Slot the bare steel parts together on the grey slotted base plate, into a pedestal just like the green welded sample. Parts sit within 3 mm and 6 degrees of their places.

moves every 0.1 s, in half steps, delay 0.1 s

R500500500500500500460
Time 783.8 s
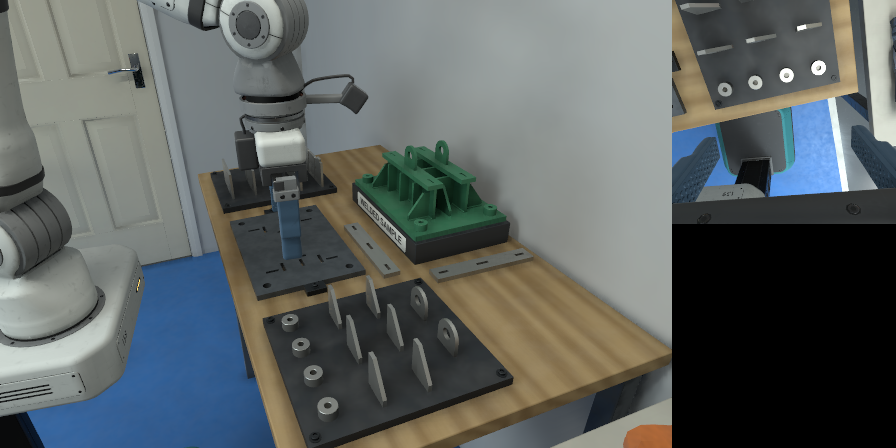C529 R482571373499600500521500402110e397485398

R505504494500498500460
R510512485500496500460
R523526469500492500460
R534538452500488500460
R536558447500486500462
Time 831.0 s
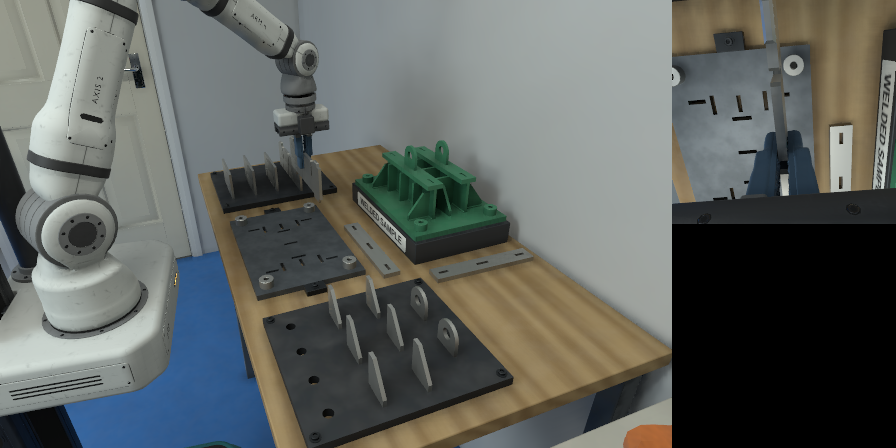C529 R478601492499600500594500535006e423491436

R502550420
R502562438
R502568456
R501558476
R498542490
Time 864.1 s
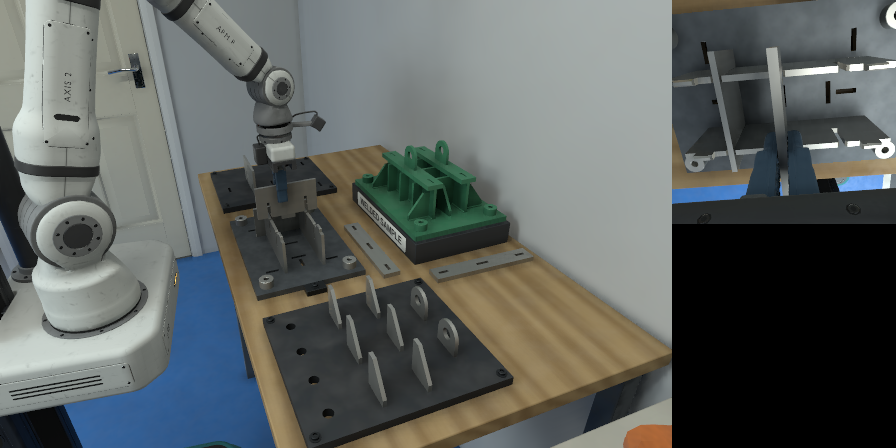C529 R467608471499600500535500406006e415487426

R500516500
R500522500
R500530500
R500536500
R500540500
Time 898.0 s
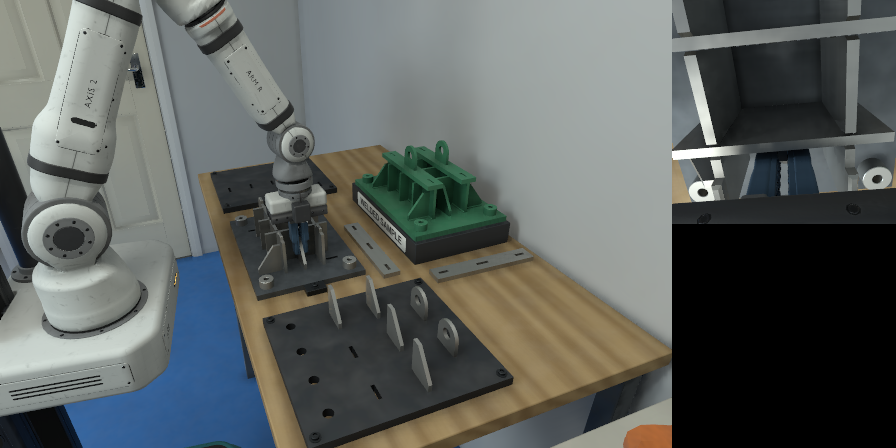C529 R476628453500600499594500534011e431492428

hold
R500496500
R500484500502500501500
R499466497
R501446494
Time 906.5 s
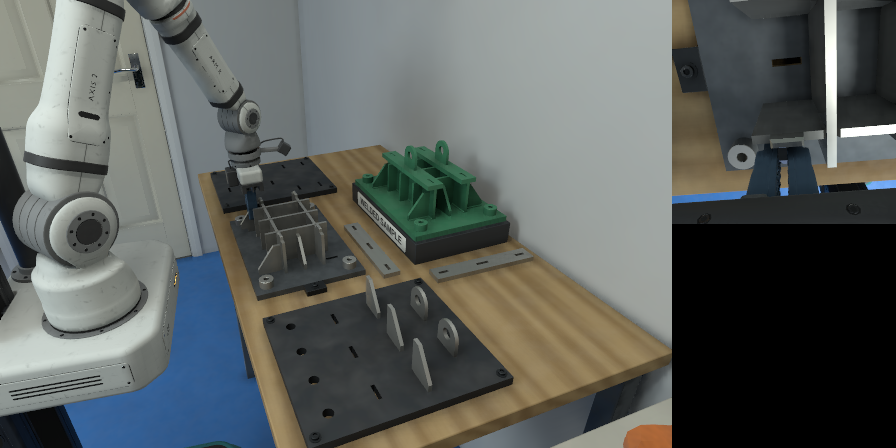C529 R447627487500600500534500406005e417492443

R500510500
R500508500
R500504500
hold
hold
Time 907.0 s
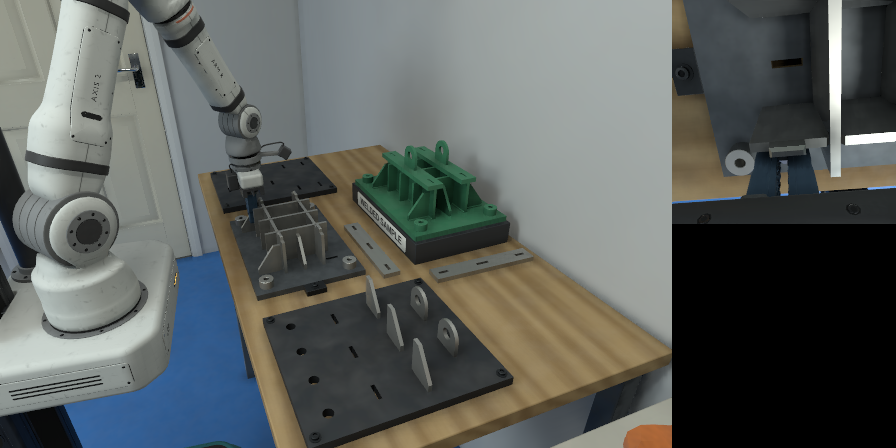C529 R447628487500600500534500406005e418492444

R500500500
hold
hold
hold
R500500500500500500510
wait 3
R500494500
R500482500
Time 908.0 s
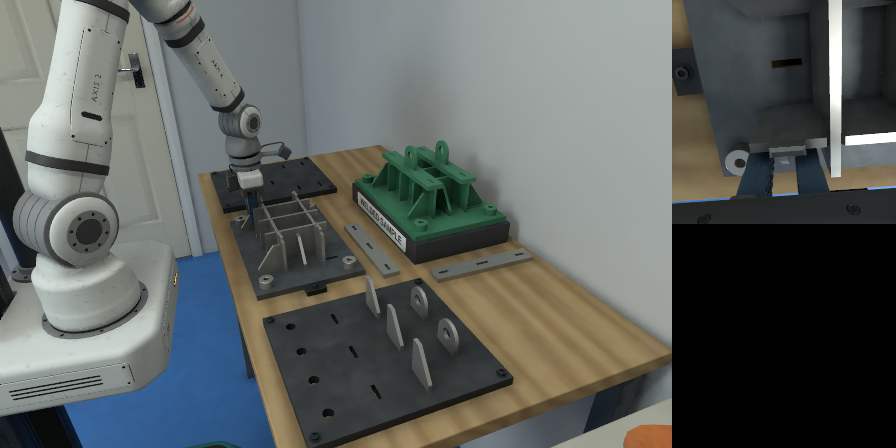C529 R447628487500600500534500406015e418492443

R500464500
R500442500
R501424498500500500504
R503412495500502500500
R509416487500506500500
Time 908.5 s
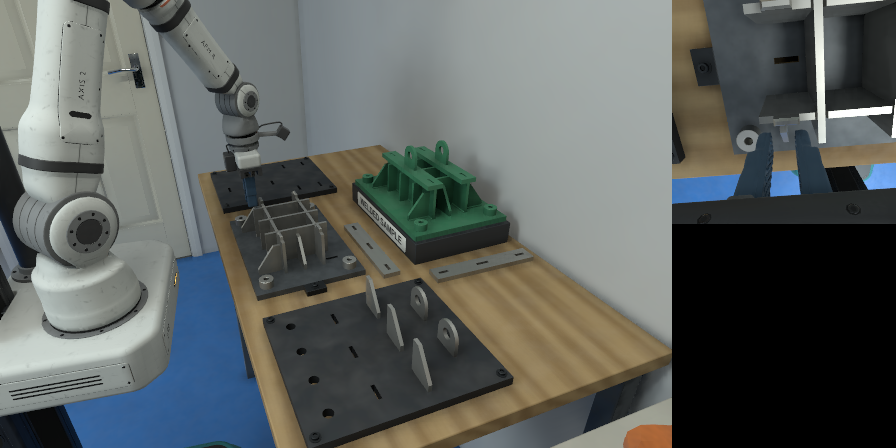C529 R447612487500600500534500406019e411487433

R518436473500512500500
R530464459497520501500
R546488440497528501500
R558504426500536500500
R564508414500540500500
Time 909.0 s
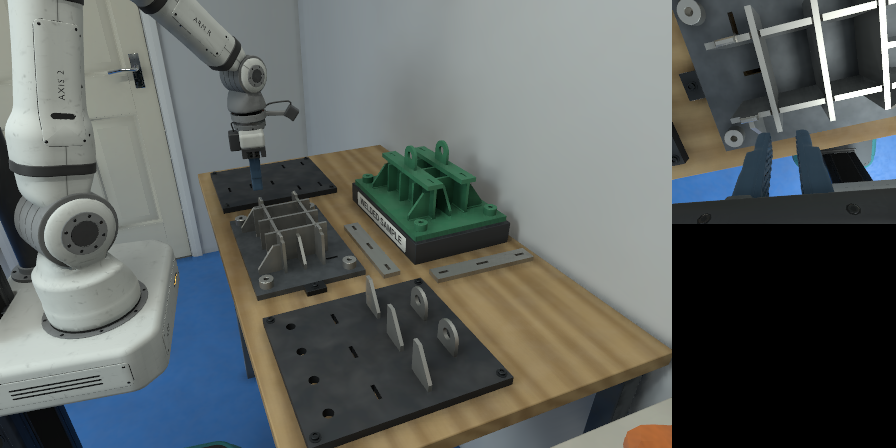C529 R457604475499600500515500401019e408485423

R564508409500542500500
R567510408498544499500
R569510409498544499500
R569510409498542499500
R569508409498542499500
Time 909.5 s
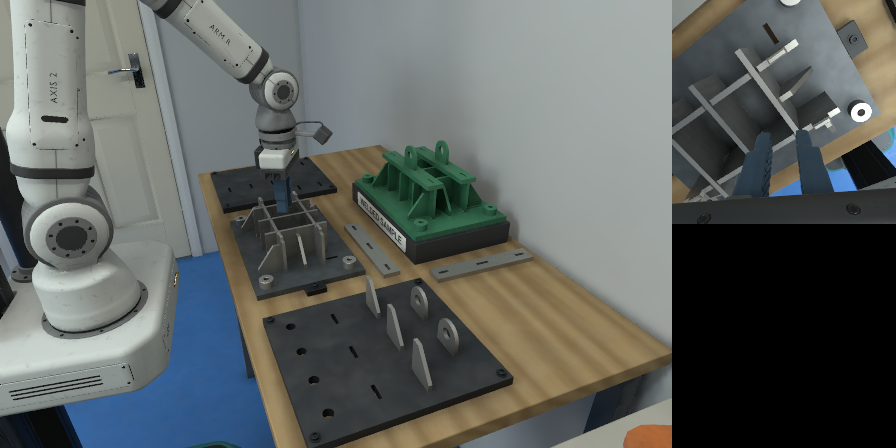C529 R475606450499600500473500404019e413485418

R568510407498544499500
R567510408498544499500
R569510409498544499500
R566508410498542499500
R566510410498542499500
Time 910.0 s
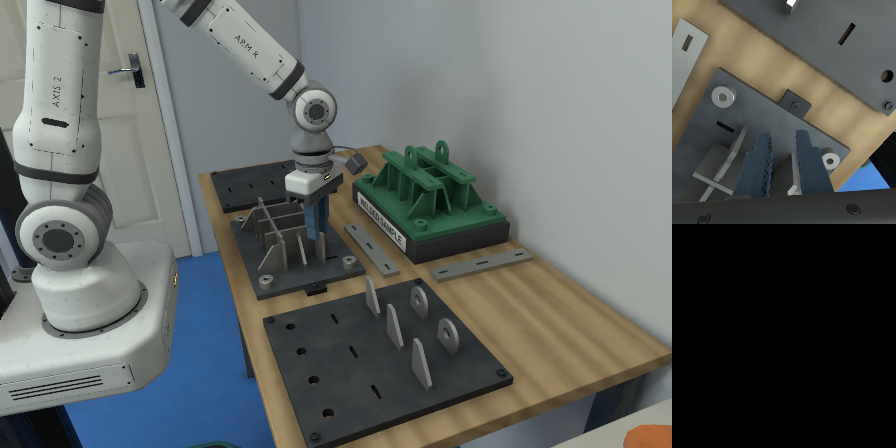C529 R490608429499600500442500419019e423487414

R565510412499540497500
R563512416498540499500
R562512417498540499500
R562514419498540499500
R558514422498538499500
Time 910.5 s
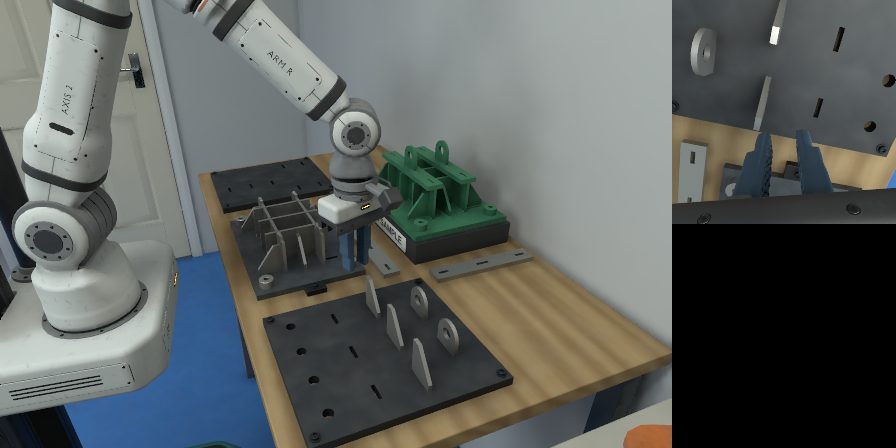C529 R506611408499600501417499444019e436492408

R553516426498534499500
R548518437498530499500
R535518453498522499500
R522516471498514499500
hold
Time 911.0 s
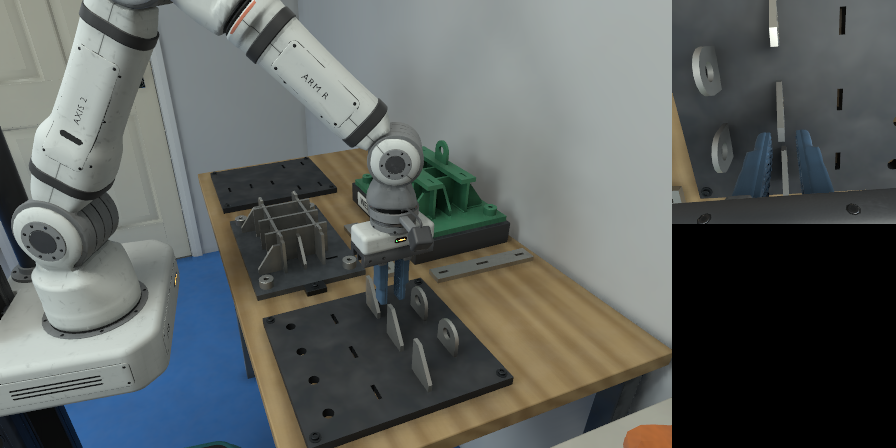C529 R517615394499600500406499465019e446497402

hold
hold
R500500500
R500504500
R500516500
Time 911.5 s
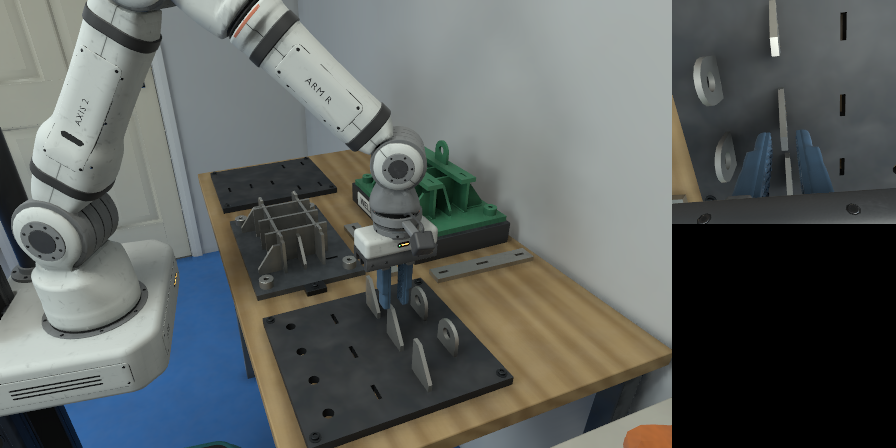C529 R517616393499600500406499465019e446498402

R500530500
R500542500
R500544500501500498500
R500540500
R500528500
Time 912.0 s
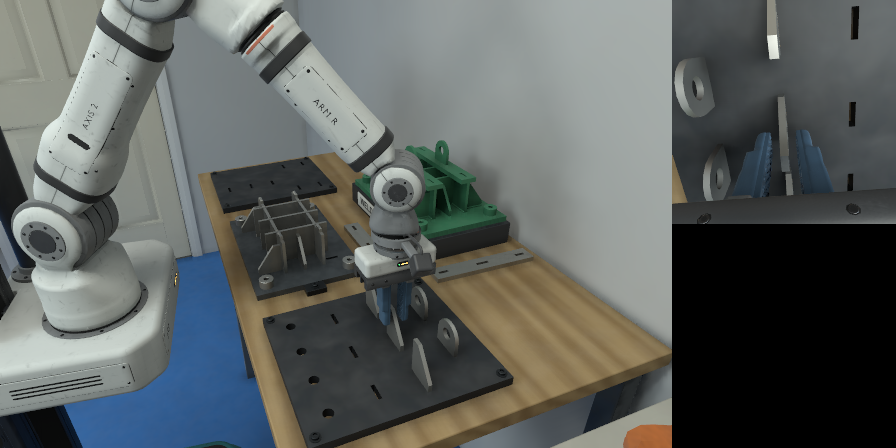C529 R517626393500600500406500465019e451501401

R500514500
hold
R500500500500500500480
R500500500
hold
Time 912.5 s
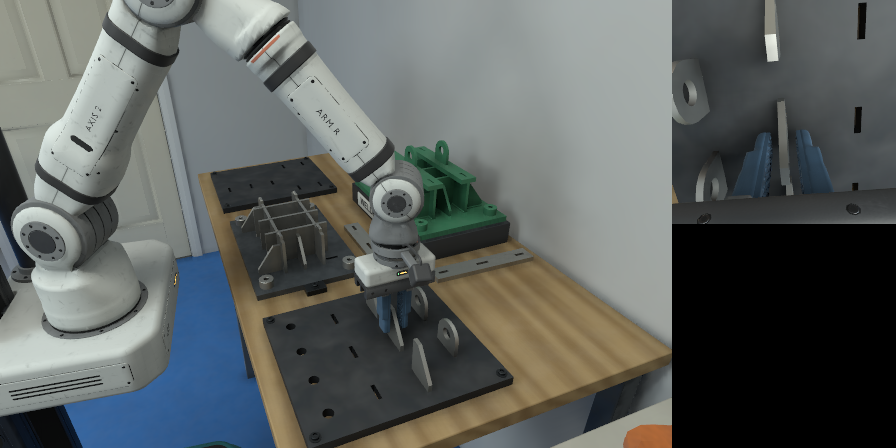C529 R517627393500600500406500465016e453502401

hold
hold
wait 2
R500496500
R500494500
R500488500
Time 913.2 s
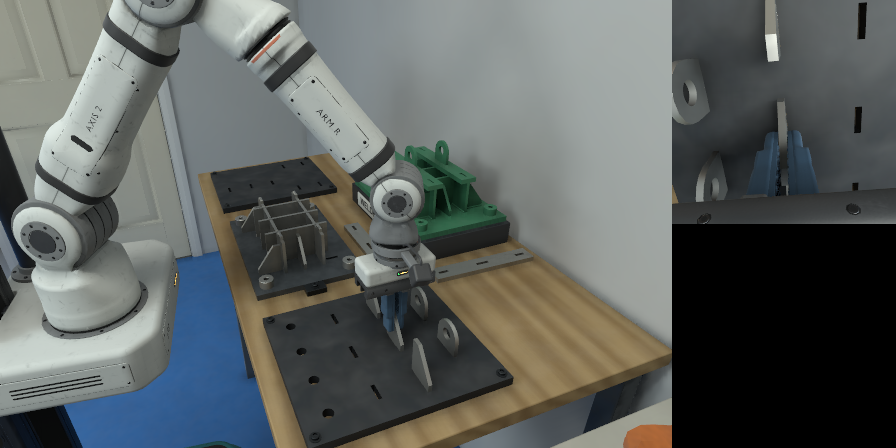C529 R517627393500600500406500465005e452502401

R500486500
R498482499
R498482499
R500486500
hold
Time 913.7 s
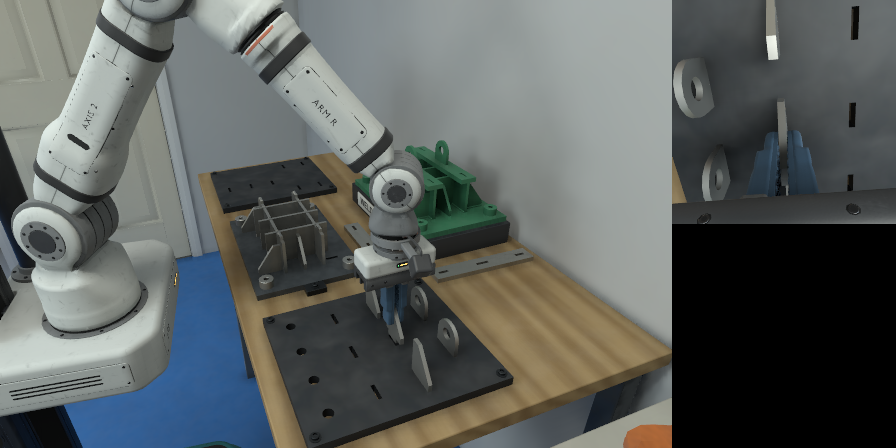C529 R517623393500600500406500465005e450500401

R500498500
hold
hold
hold
R499482502
R498464504500498500500
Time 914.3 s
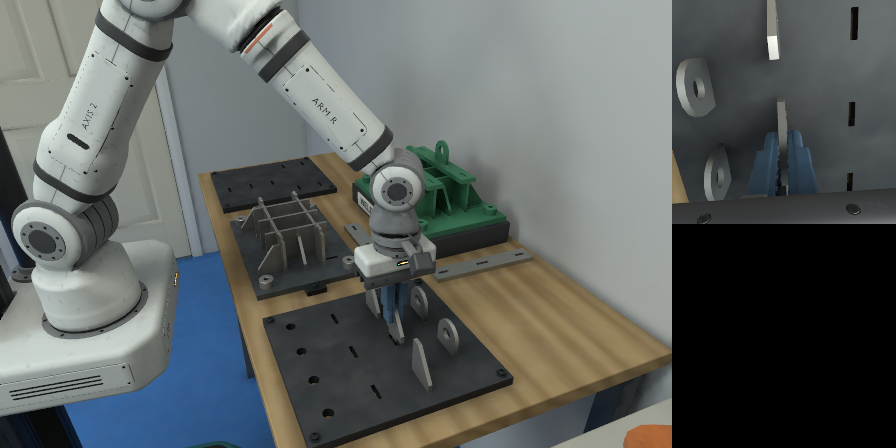C529 R517621394500600500406500465005e449500401

R494438515500488500500
R491426531500478500500
R482428558500460500500
R472446580500444500500
R469472596500432500500
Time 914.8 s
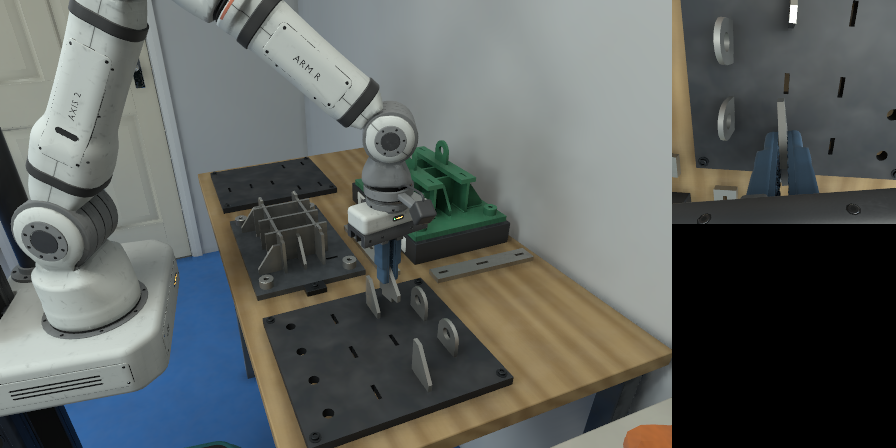C529 R513606407500600500422500437005e438493406

R465492603502428501500
R465510608501424503500
R464520610500424500500
R462526609500424500500
R462526604502426501500
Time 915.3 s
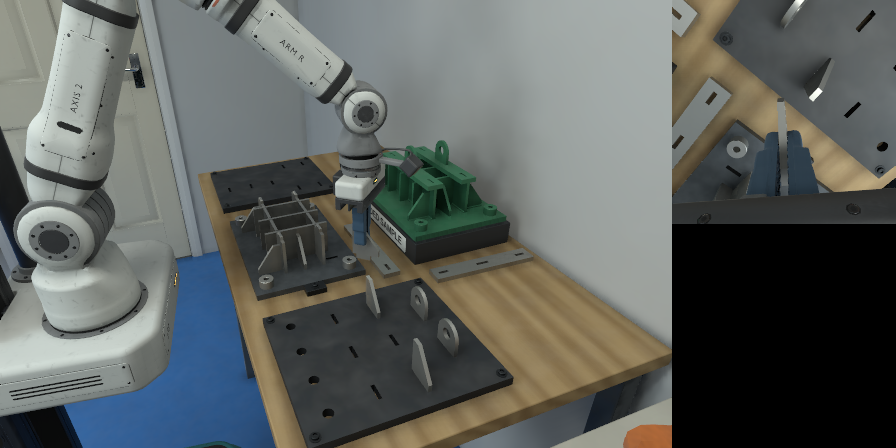C529 R504609434500600499479499402005e434491416

R462532600502428501500
R463538594502432501500
R463544582500440500500
R462548566500452500500
R471546539502468501500
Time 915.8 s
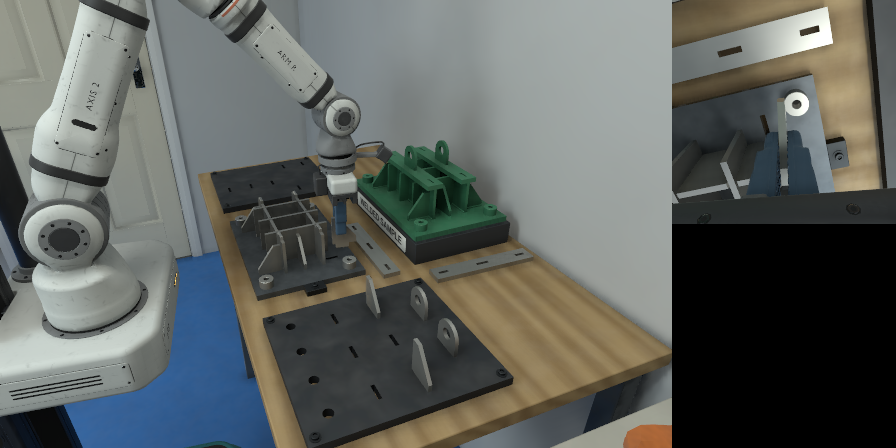C529 R495619454500600499528499404005e435494427

R480538517502484501500
R490522502
hold
hold
hold
R498500499
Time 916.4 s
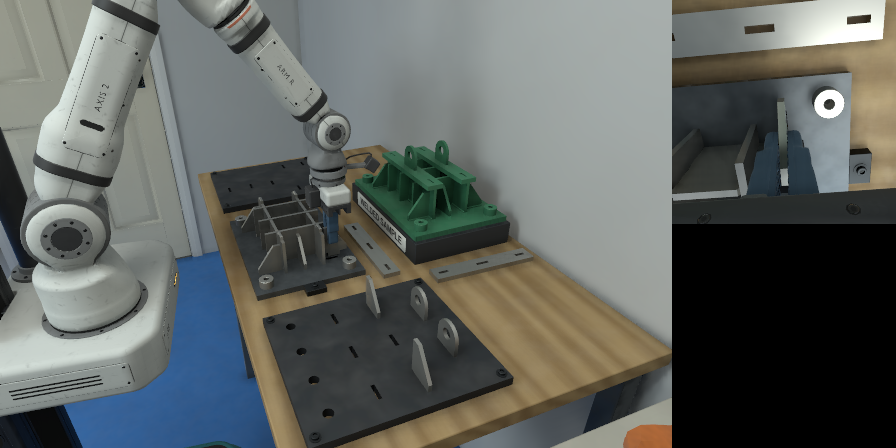C529 R492624456499600500535500406005e437495429

R495500497
R493500496
R496502498
R500506500
R500508500
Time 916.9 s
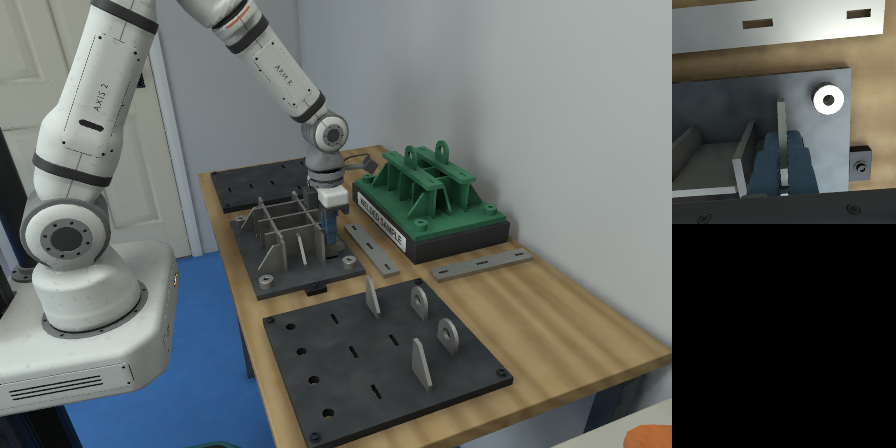C529 R491625455499600500535500406005e437495429

R500510500
R500510500
R500512500
R498512499
R498508499
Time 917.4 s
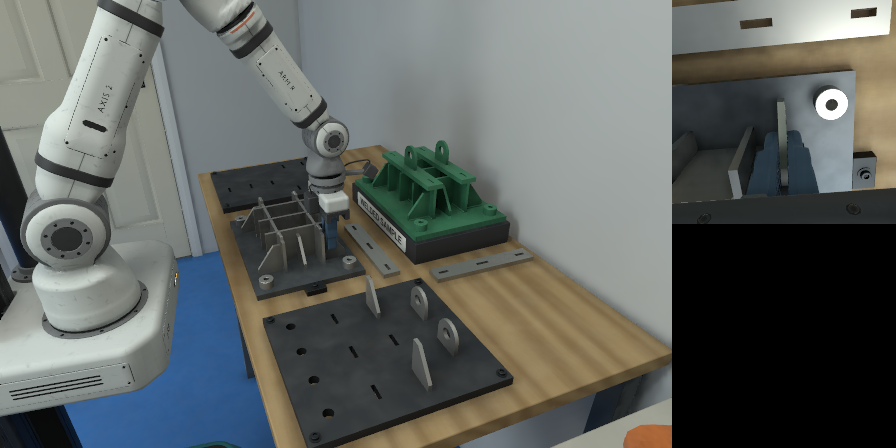C529 R491628455499600500535500406005e439496430

hold
hold
R500502500500500500510
hold
hold
hold
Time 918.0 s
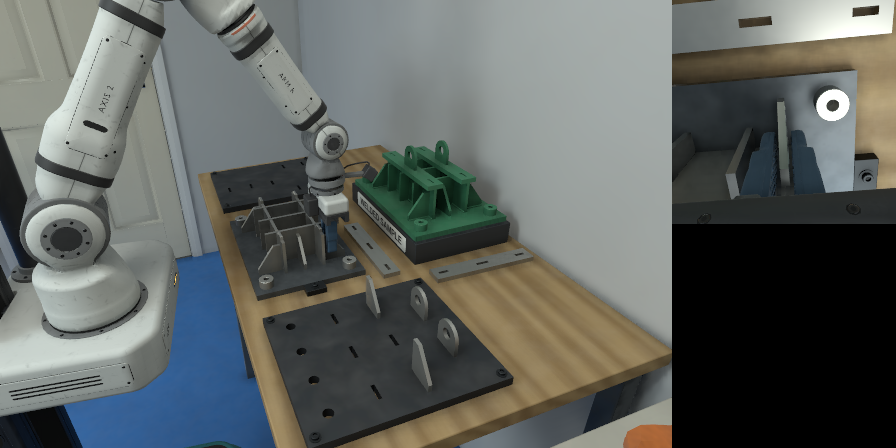C529 R491628455499600500535500406015e440497430

R500490500
R500476500
R500456500
R498438499
R503428495500496500504
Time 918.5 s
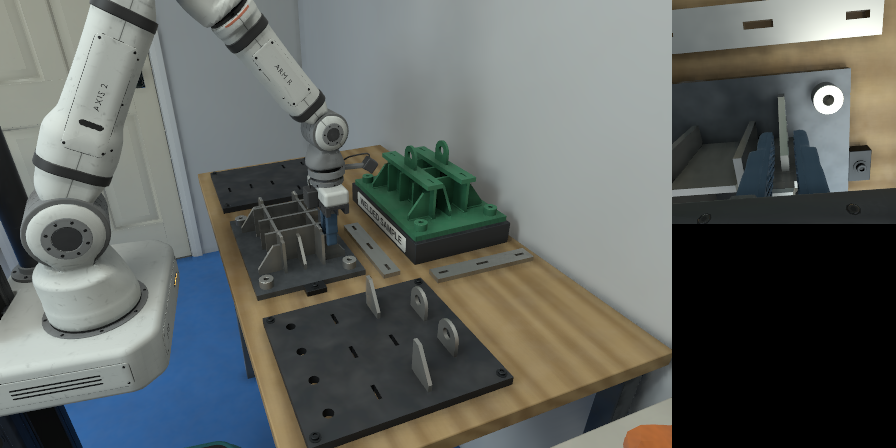C529 R491620455500600500535500406015e434493427

R506430485500492500500
R514448469500484500500
R520474452500474500500
R528494431500462500500
R536502413498452499500
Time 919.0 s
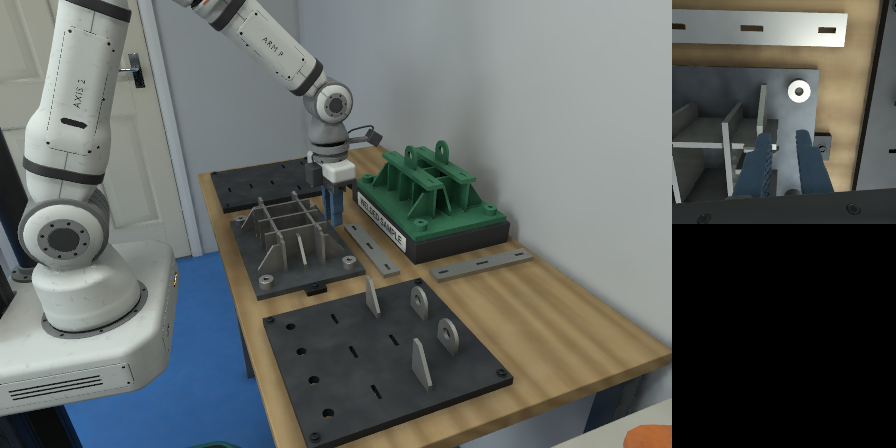C529 R496610444500600501555501417019e429490421

R540504399498446499500
R540504395498444499500
R542504396498442499500
R542502396498442499500
R542502396498444499500
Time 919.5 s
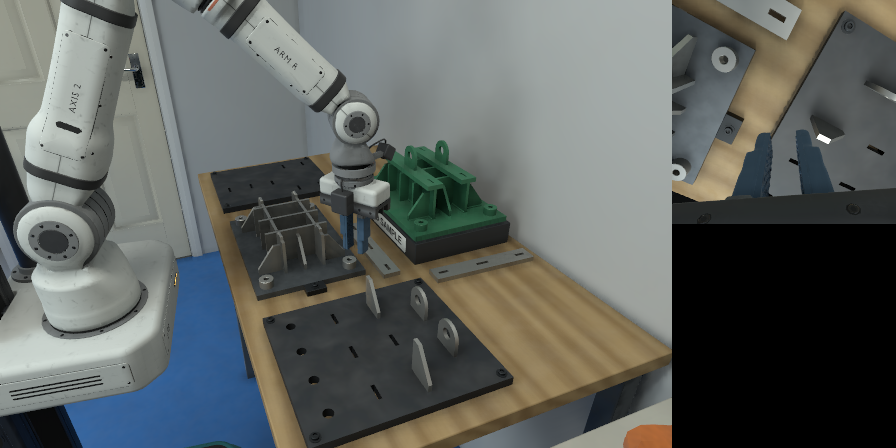C529 R507610417500600501589501453019e435492412

R541502398498444499500
R540504399498444499500
R542504400497444501500
R541506402497446501500
R539506406498448499500
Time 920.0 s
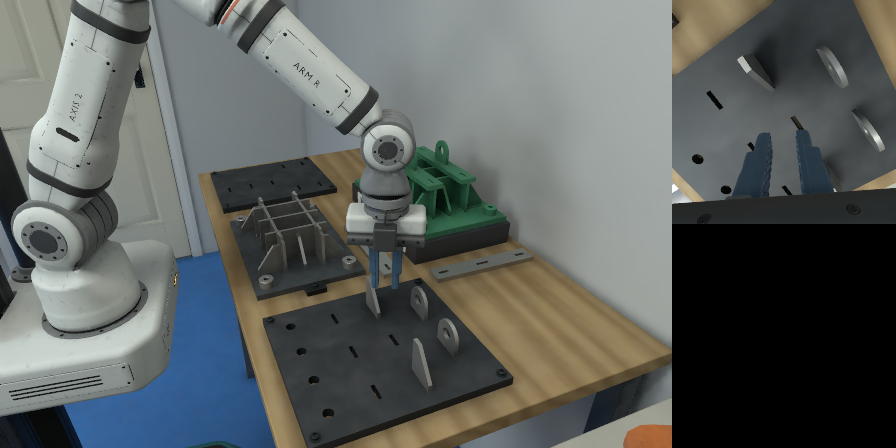C529 R516611394499600500600501496019e443496402

R537508411498450499500
R534510416498454499500
R527516430500462500500
R518518451500474500500
R511514474498484499500
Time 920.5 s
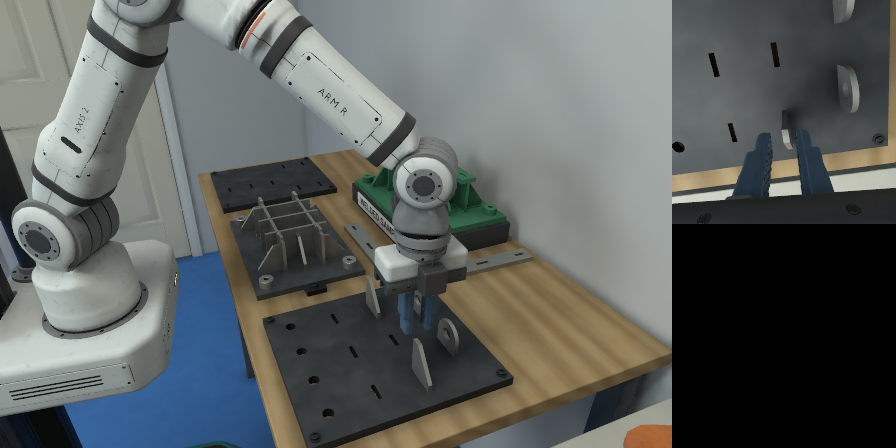C529 R524615375499600501595501532019e451502393

R505506489
hold
hold
hold
R500512500
R500526500
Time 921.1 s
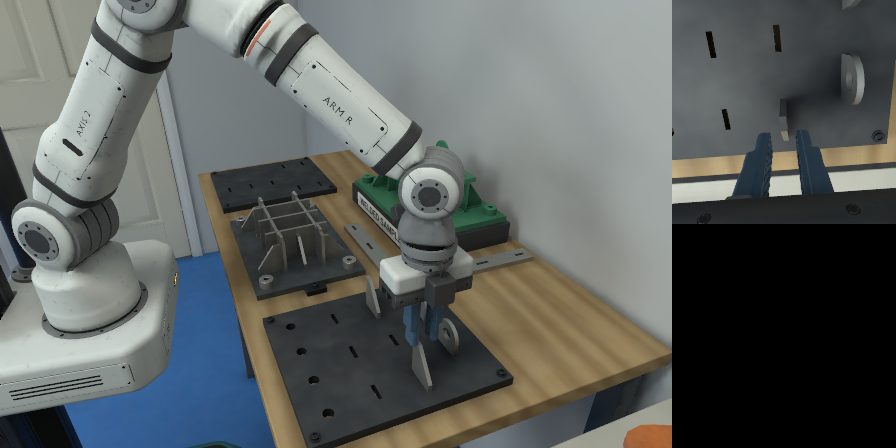C529 R525616374499600500594501535019e452503393

R500540500
R500544500
R500542500
R500534500
R500518500
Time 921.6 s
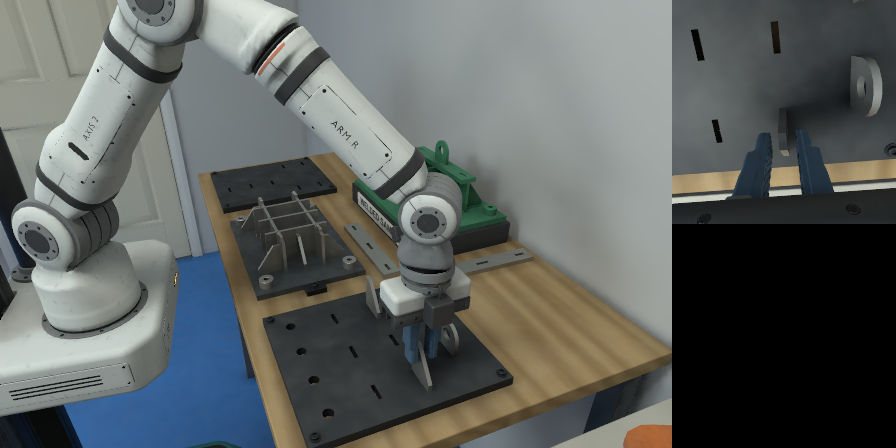C529 R525626374499600500594501535019e457507391

hold
hold
R498500499500500500480
hold
hold
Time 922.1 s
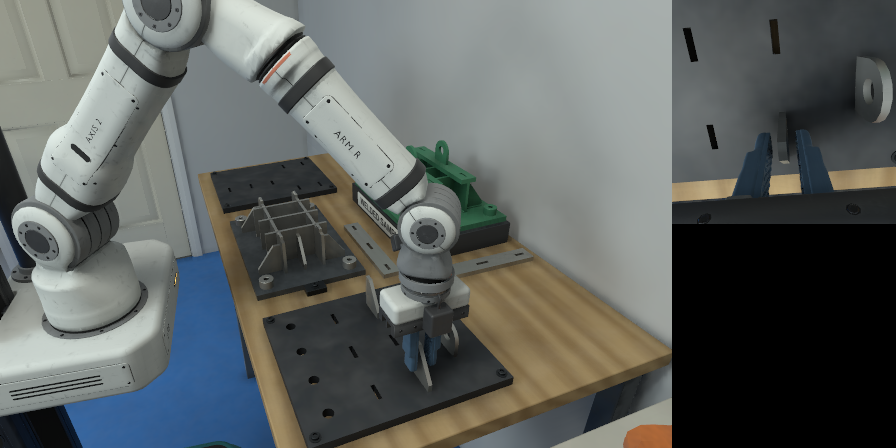C529 R525627373499600500594501535006e457507391

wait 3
R500498500
R500496500
R500492500
R500488500
R500486500
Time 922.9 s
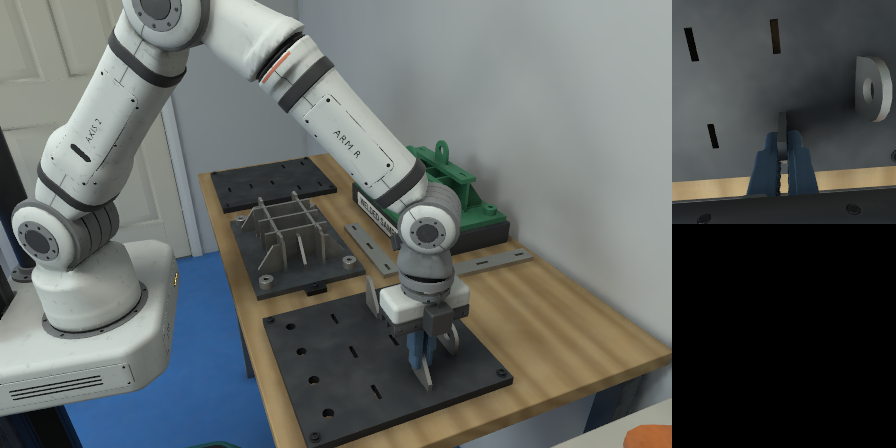C529 R525626373499600500594501535005e457507391

R500482500
R500480500
hold
hold
hold
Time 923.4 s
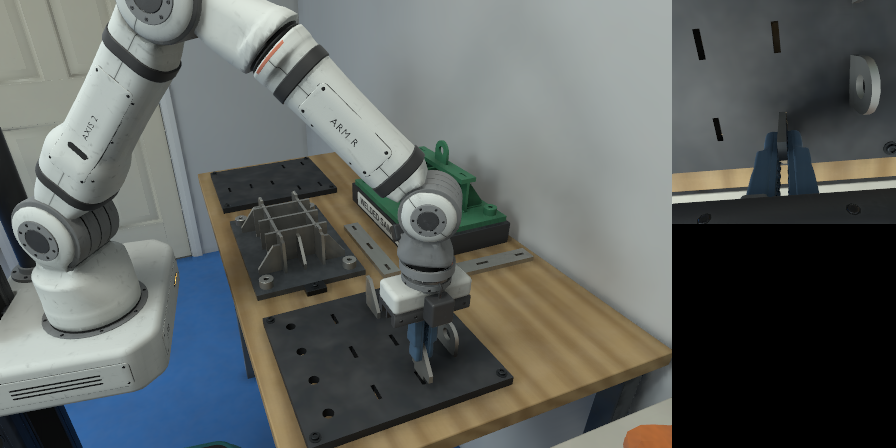C529 R525623373499600500594501535005e455505392

R498484504500502500500
R495466509500506500500
R487446525501518498500
R476436542500532500500
R465438563500546500500
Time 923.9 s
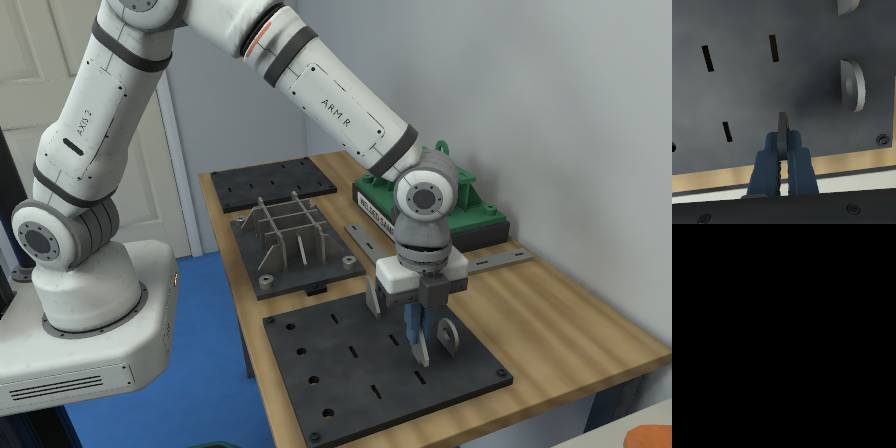C529 R522612380500600500598500519005e449500395

R458450577502556501500
R455464587502562501500
R454470591502566501500
R452478594503568499500
R449482595503570499500
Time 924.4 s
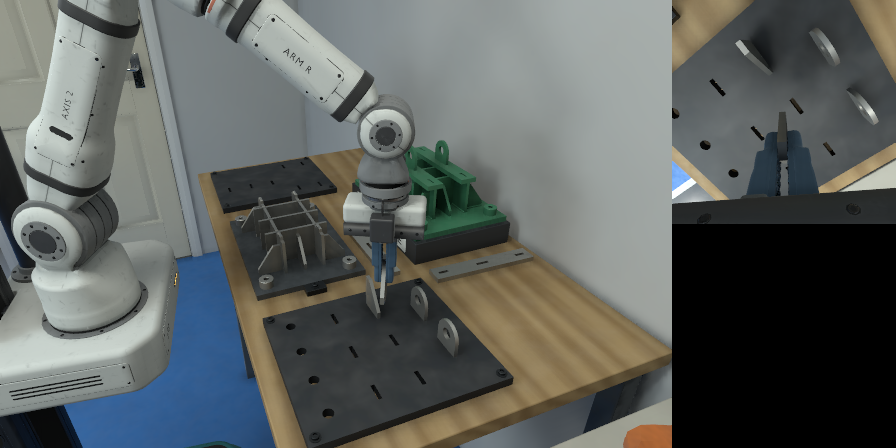C529 R510604402501600500593500463005e435492405

R448486597502572501500
R447490599502574501500
R449494600502574501500
R448494602502576501500
R447496603502576501500
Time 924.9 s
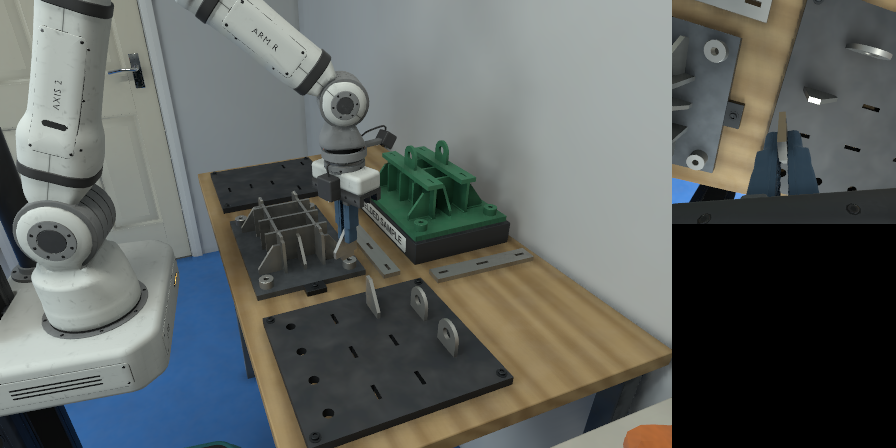C529 R496602428500600500550499413005e424487413

R445496602502576501500
R445498602502576501500
R447498603502576501500
R447498603502576501500
R445498602502576501500
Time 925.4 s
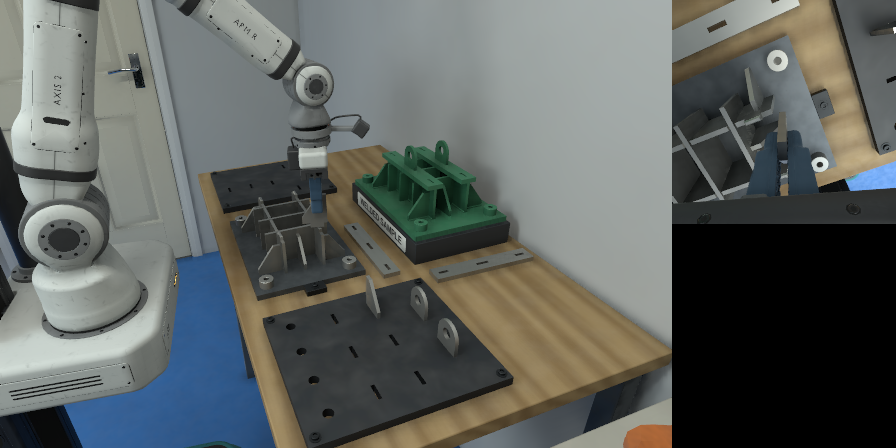C529 R484601451500600499492499400005e417486419

R445496602502576501500
R446496605502576501500
R446498605502576501500
R447500603502574501500
R450506598502572501500
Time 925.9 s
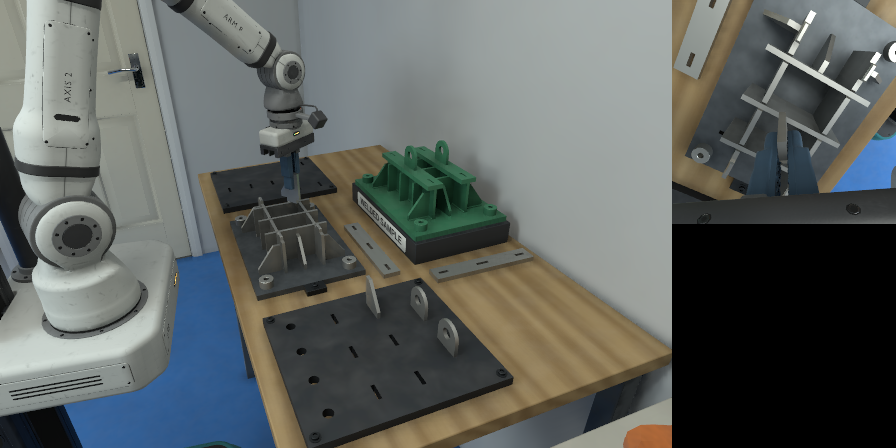C529 R470601477500600499432499427005e415487427

R453516588502568501500
R464544567502554501500
R477568545502540501500
R489584521502524501500
R497582505502514501500
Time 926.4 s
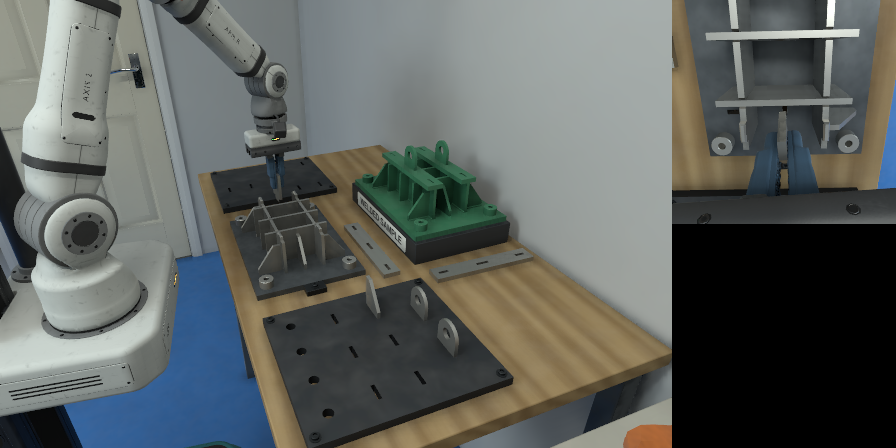C529 R462613492499600499407499463005e419491439

R500566496
R503546495
R502524496
hold
hold
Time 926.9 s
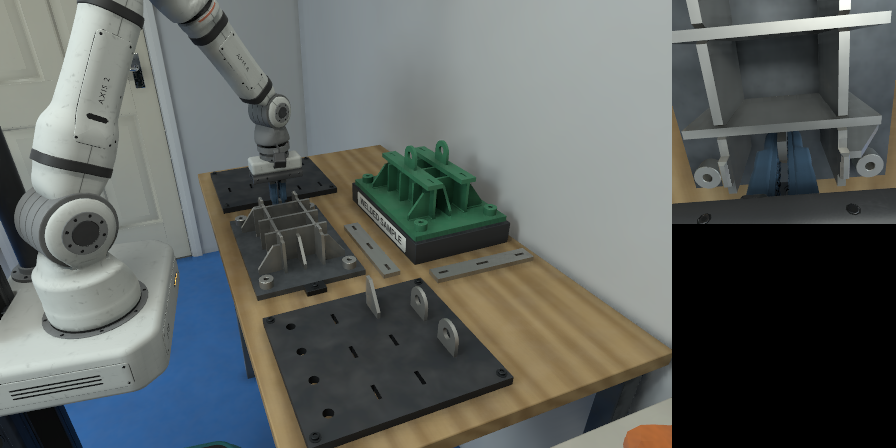C529 R462624491499600500406499465005e424495444

hold
R501498498
R501500494500502500500
R502500492
R502502496
R500504500
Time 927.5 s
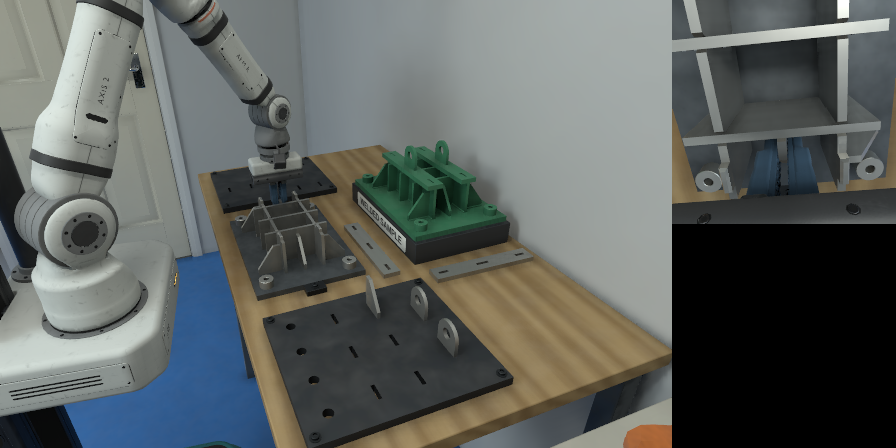C529 R462624490499600500406499466005e424495444

R500508500
R500510500
R500512500
R500512500
R500512500
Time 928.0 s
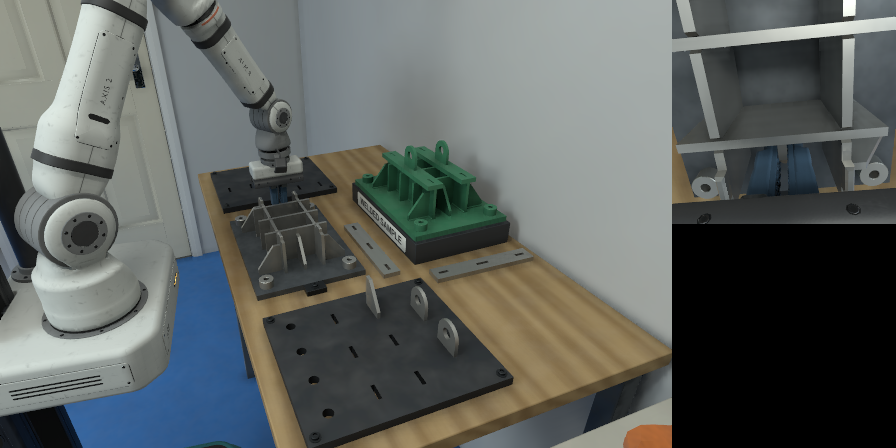C529 R462627490499600500406499466005e425496446

R500508500
hold
hold
R500502500500500500510
hold
hold
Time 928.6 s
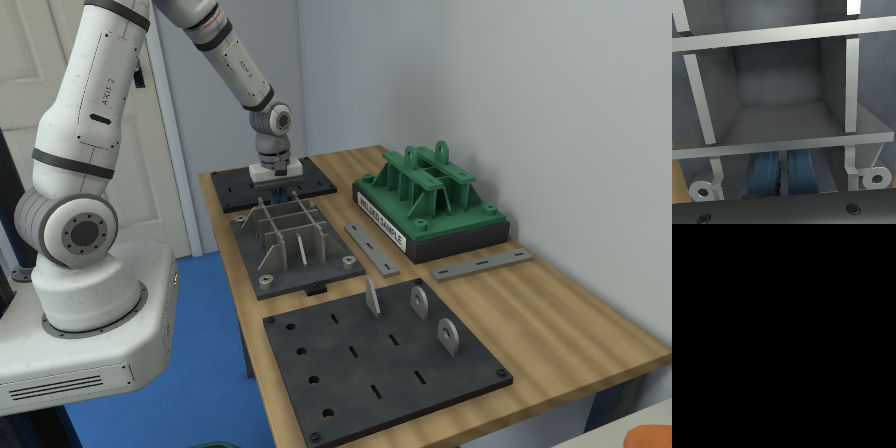C529 R462628490499600500406499466013e426496446

hold
R498490499
R500476500
R500454500
R500432500
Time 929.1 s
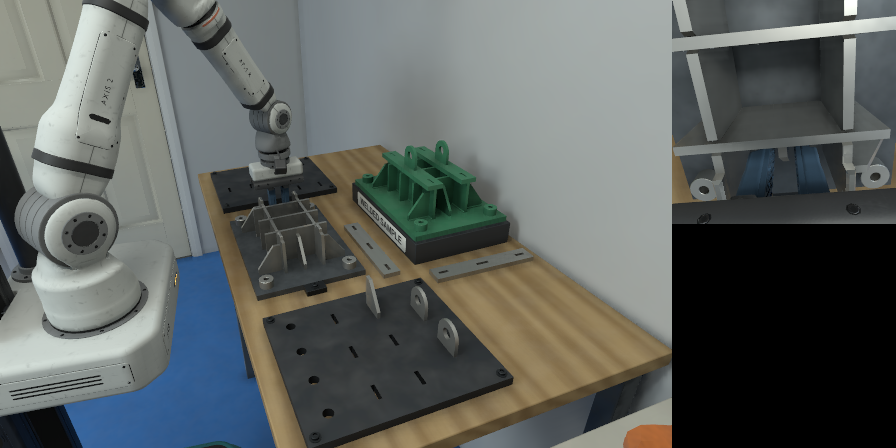C529 R462625490499600500406499466015e424494444

R502418496500500500504
R505416489
R515434476
R525464459
R540490440
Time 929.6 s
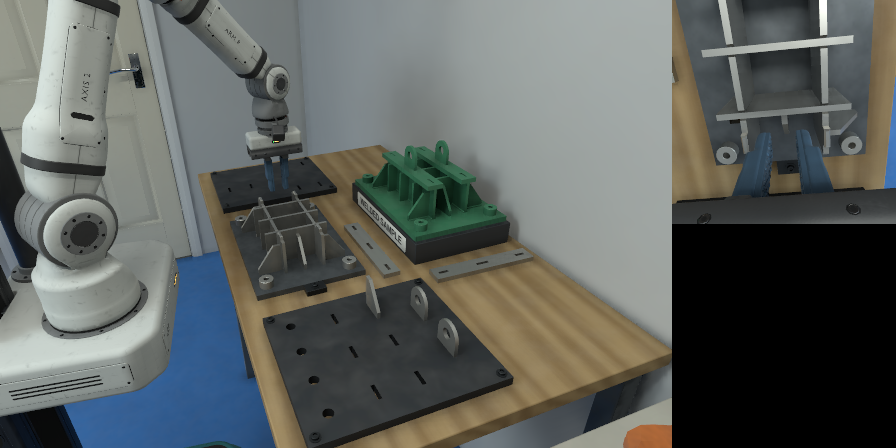C529 R464607487499600500406499466019e417489433

R551504418
R557508406
R560508400
R562508401
R563508399
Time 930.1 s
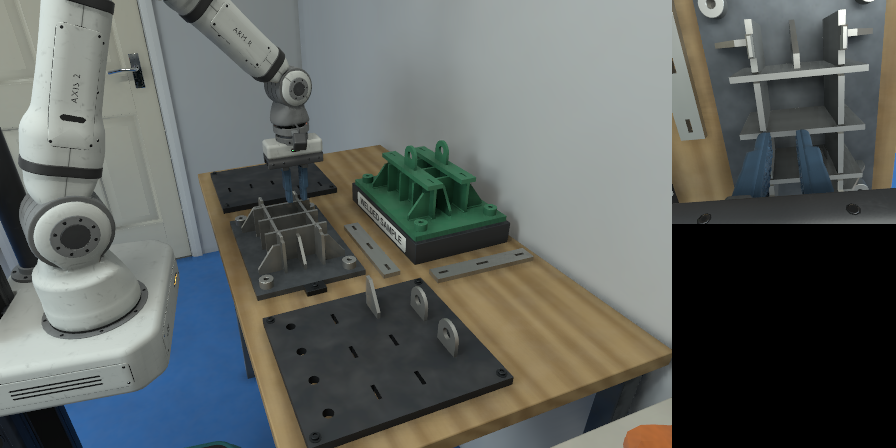C529 R478608465499600500406499466019e421488425

R561508399
R561508399
R562508401
R560508405
R557508406
